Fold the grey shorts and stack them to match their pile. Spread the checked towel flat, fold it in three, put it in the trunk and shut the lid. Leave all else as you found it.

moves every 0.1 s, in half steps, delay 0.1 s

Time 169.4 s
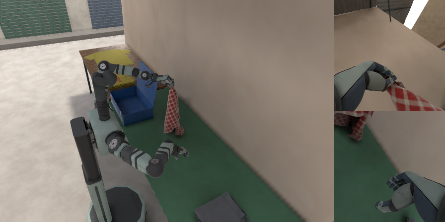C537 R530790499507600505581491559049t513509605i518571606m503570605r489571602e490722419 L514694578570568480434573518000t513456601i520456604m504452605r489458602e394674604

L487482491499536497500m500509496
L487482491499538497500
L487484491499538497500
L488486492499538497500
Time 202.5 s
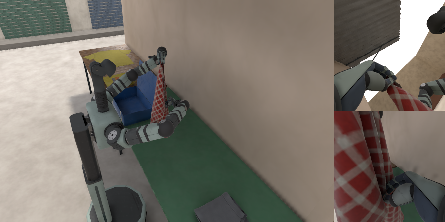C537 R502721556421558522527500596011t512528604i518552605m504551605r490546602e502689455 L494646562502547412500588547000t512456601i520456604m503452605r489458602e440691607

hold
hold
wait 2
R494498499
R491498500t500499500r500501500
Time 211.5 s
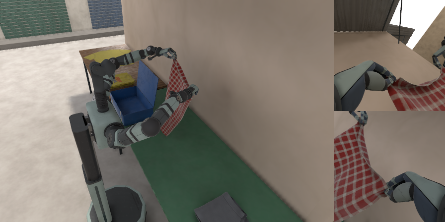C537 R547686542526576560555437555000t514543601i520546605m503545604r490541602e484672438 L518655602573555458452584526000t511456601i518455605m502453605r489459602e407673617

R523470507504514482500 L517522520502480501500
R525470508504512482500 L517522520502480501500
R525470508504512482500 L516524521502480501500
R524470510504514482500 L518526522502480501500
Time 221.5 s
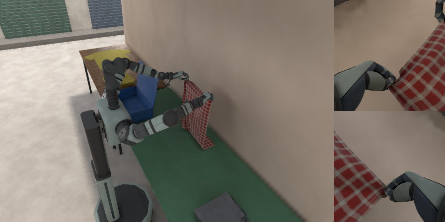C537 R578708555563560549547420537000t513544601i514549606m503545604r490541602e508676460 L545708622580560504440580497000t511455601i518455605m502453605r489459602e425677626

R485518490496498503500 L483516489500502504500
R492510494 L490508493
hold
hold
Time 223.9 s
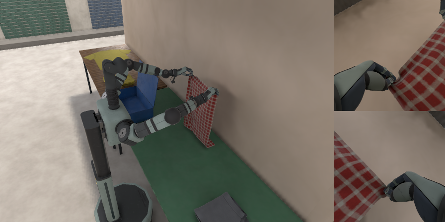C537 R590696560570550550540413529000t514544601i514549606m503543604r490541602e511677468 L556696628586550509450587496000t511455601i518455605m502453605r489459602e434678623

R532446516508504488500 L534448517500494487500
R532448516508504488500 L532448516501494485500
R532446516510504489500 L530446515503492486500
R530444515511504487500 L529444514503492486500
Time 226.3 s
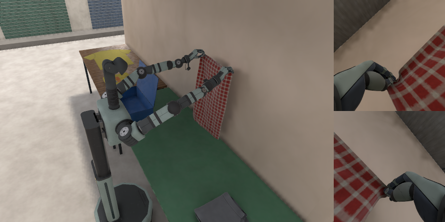C537 R609662569583522551519402512000t514544601i514549606m503543604r490540602e512685493 L576662637594523524478597495000t511456601i517455605m502453605r489459602e457687609

hold
hold
hold
hold
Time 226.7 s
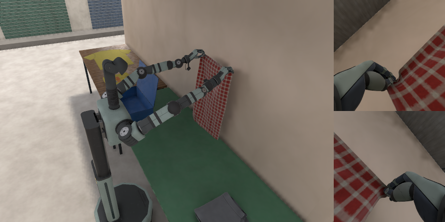C537 R609662569583522551519402512000t514544601i514549606m503543604r490540602e512685493 L576662637594523524478597495000t511456601i517455605m502453605r489459602e457687609

hold
hold
hold
hold
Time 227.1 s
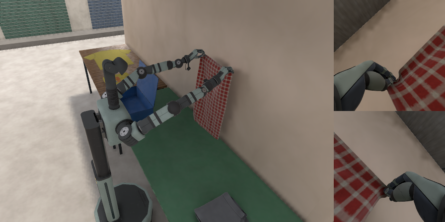C537 R609662569583522551519402512000t514544601i514549606m503543604r490540602e512685493 L576662637594523524478597495000t511456601i517455605m502453605r489459602e457687609

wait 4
R474508485498500504500 L470508488498502504500
R451518473496498507500e493464432 L447518476498506508500e436458540
R426526461492496512500 L421526465496506512500
R414538457490496515500 L413538459497506516500
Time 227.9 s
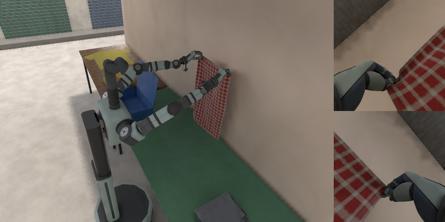C537 R603665566582526551522403514000t514544601i514550606m503543604r490540602e511680486 L570665635594527521474596494000t511456601i517455605m502453605r489459602e449681613

R416556458488496519500 L416558458497506521500
R425574463488494521500 L426574461495508524500
R438586467486494520500m501495498 L436586466495508524500
R445592471486496520500 L444590470495508524500
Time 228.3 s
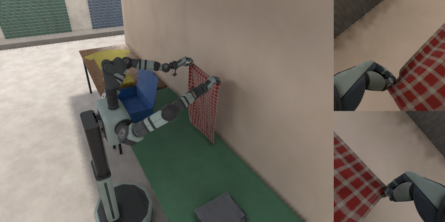C537 R584681557575542551535409524000t514544601i514550606m503543604r490540602e506672464 L551681625589542516458591493000t511456601i517455605m502452605r489459602e427672622

R444592473487496518500e498510454 L444592473495508524500
R444590474487496518500i502479491e500514460 L444592473496506522500
R444590473488496519500 L444590473497506521500
R447592472489496517500 L446592473497508519500
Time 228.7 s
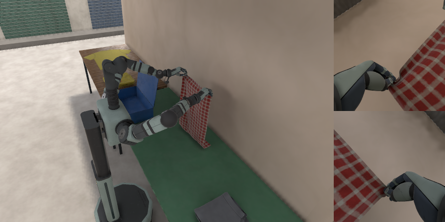C537 R573701552567557548546418533000t516544601i517550606m503542604r490540602e505674455 L539701620582557510444582493000t511455601i517455605m502452605r489459602e419674626

R448594474488494514500 L448592474498508517500e481524524
R452594476489494513500 L450594475500506518500e486526524
R452592476489496513500 L452590476500506518500
R453586477488496514500 L452586476498508517500
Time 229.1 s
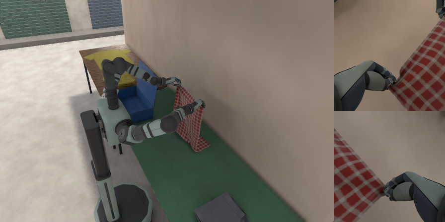C537 R562722546559566545552425541000t517544601i519550606m503542603r490540602e507678450 L529721615574567506434575495000t511455601i517455605m502452605r489459602e415678630

R459572480490496515500 L457574479498508517500
R464560482491496513500 L465560480498508517500
R473544487489496513500 L476544486500506518500
R485530490488496514500 L482528491500506518500
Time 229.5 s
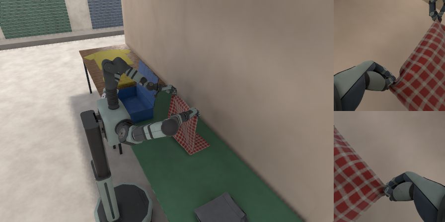C537 R555735543551575542558434548000t517544601i519550606m503542603r490540602e507680448 L521735611566575502425566498000t510455601i517455605m502452605r489459602e413681632

R492514494493496510500 L489514495500504513500
hold
L498498499
hold
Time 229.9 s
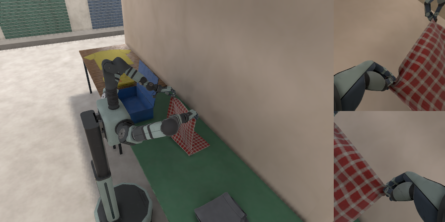C537 R554738542547579540560438551000t517544601i519550606m503542604r490540602e507680448 L520738611561579500421561500000t510455601i517455605m502452605r489459602e413679631

hold
hold
hold
R500496500e503504504 L500496500
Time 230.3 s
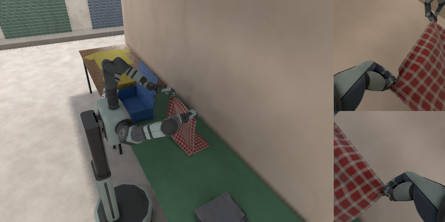C537 R554737542547579540560438551000t517544601i519550606m503542604r490540602e507680448 L520737611561579500421561500000t510455601i517455605m502452605r489459602e413679631

Re503504504
hold
L499498497
hold
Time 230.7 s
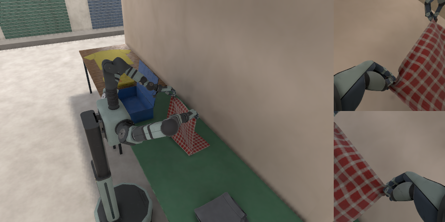C537 R554737543547579540560438551000t517544601i519550606m503542604r490540602e507680448 L521737611561579501421561500000t510455601i517455605m502452605r489459602e413679631

hold
hold
hold
hold
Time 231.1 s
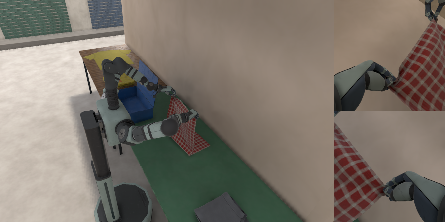C537 R554737542547579540560438551000t517544601i519550606m503542604r490540602e507680448 L521737611561579501421561500000t510455601i517455605m502452605r489459602e413679631

hold
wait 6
R502490501501502498500 L502490501499500497500
R507480504502502496500 L506480505501500494500
R514470507503502495500 L513470509502498492500
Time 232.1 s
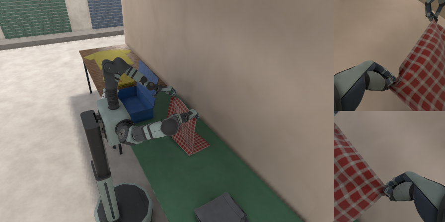C537 R555735543548578540560437550000t517544601i519550606m503542604r490540602e507679448 L522735611563578500422563500000t510455601i517455605m502452605r489459602e413679631

R518464509505502494500 L517464511502498492500
R522456509506502492500 L522456511500498491500
R522452509507502490500 L523452512501496489500
R523450512507502490500 L523450512501496489500
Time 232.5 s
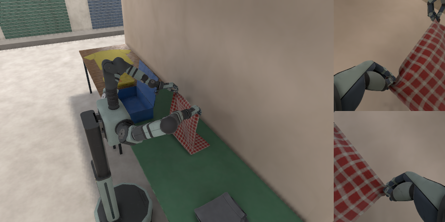C537 R560727545553573543557432546000t517544601i519550606m503542604r490540602e506677450 L527727614568573502427568498000t510455601i517455605m502452605r489459602e414677630

R523452512509502491500 L523452512502496487500
R523452512509502491500 L523452512502496487500
R525450512507502490500e504500511 L525452512501496489500
R525450512507502490500 L525452512501496489500
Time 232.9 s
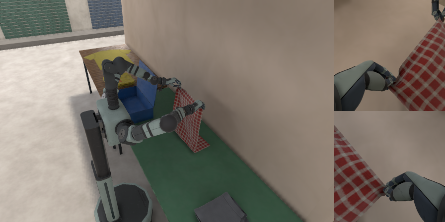C537 R566716548558567546553426542000t517544601i519550606m503542604r490540602e505676451 L532716617574568505433574497000t510455601i517455605m502452605r489459602e416676628

R524452510506502492500 L523452512502498487500
R524452510506502492500 L523452512502498487500
R523452512507502490500 L524454514501496489500
R525452512507502490500 L524452514499496488500
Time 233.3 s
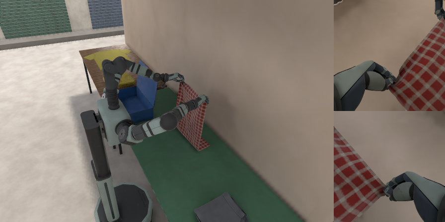C537 R572706551563561548548421537000t517544601i519550606m503542604r490540602e505675454 L538706619579561507439579496000t510455601i517455605m502452605r489459602e418674626

R525452512509502491500 L525450512499496488500
R525452512509504491500 L525452512502496487500
R523452512507504490500 L523452512502496487500
R523450512507502490500 L523452512502496487500
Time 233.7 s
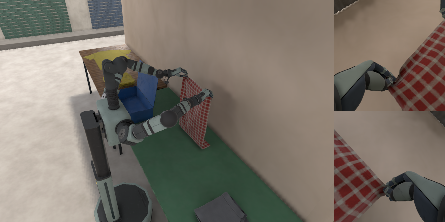C537 R577697553567555549544416532000t517544601i519550606m503542604r490540602e506674457 L544697622583555508445583495000t510455601i517455605m502452605r489459602e421674625

R523450512507502490500 L523450512502496487500
R523448512507504490500 L523448512502494487500
R522446511507504490500 L523446512502494487500e526502493
R522446511507504490500 L523446512504494488500e526504493
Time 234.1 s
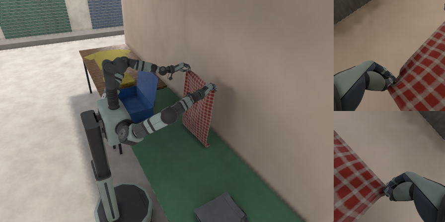C537 R584685557573547550538412527000t517544601i519550606m503542604r490540602e506672463 L550685625588547512454588494000t510455601i517455605m502452605r489459602e426673622

R522446511508504488500 L522446511504494488500
R523448512508504488500 L522448509502494487500
R523450512507502490500 L524450510502494487500
R525454512507502490500 L527454513502494487500
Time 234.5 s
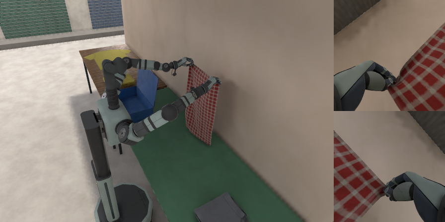C537 R589675559577539551533408522000t517544601i519550606m503542604r490540602e506672467 L555675628590540516461592494000t510456601i517455605m502452605r489459602e430673621

R527460513507504490500 L529458514502496487500
R530466515505504489500e517520542 L530466515502496487500
R534470517505504489500 L534472517504494488500
R541476520507502490500 L540476518503494490500
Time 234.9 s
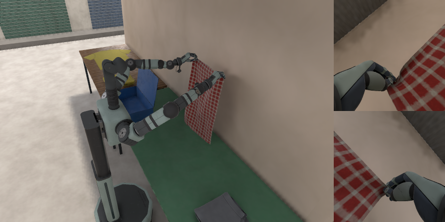C537 R595667562580532550527405517000t517544601i519550606m503542604r490540602e508674474 L562667631593532519469595493000t510456601i517455605m502452605r489459602e437675618

R545480522506502492500 L546478520503496490500
R547486523505502494500 L547484523502496492500
R541494520503502495500 L543494521503496495500
R532508516501502498500 L533508514501496498500
